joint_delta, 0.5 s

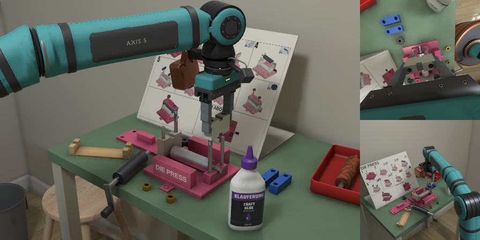R joints 40 10 77 0 93 -115, 590 -445 163, 0 0 -100, -97 26 0, 69. Camera -274 -767 578, 82 40 -41, 43 -90 -1

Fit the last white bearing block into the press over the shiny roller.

R500498518500484500492
